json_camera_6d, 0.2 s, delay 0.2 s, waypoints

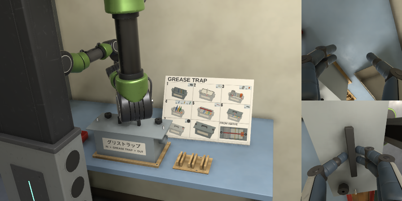R -99 77 1419, 4 94 34, -34 33 -88, 15, tips 0 -17 145, 12 15 147, -12 15 146. L -130 -66 1675, 2 92 40, 81 -25 54, 61, tips 0 39 145, 12 -39 146, -12 -39 147. Base. Camera 831, -6 -91 -42
{"right": {"position": [-0.099, 0.077, 1.419], "rotation": [0.941, 0.076, -0.331, -0.337, 0.330, -0.882], "gripper": 0.015, "thumb": [0.000, -0.017, 0.145], "index": [0.012, 0.015, 0.147], "middle": [-0.012, 0.015, 0.146]}, "left": {"position": [-0.130, -0.066, 1.675], "rotation": [-0.589, -0.311, 0.746, 0.808, -0.246, 0.536], "gripper": 0.061, "thumb": [0.000, 0.039, 0.145], "index": [0.012, -0.039, 0.146], "middle": [-0.012, -0.039, 0.147]}, "base": [0.000, 0.000, 0.000]}

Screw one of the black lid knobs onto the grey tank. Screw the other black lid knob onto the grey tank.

{"right": {"position": [-0.101, 0.043, 1.404], "rotation": [0.939, 0.074, -0.335, -0.341, 0.319, -0.884], "gripper": 0.061, "thumb": [0.000, -0.040, 0.145], "index": [0.012, 0.039, 0.146], "middle": [-0.012, 0.039, 0.146]}, "left": {"position": [-0.130, -0.066, 1.675], "rotation": [-0.586, -0.312, 0.748, 0.810, -0.240, 0.534], "gripper": 0.062, "thumb": [0.000, 0.040, 0.145], "index": [0.012, -0.039, 0.146], "middle": [-0.012, -0.039, 0.147]}, "base": [0.000, 0.000, 0.000]}
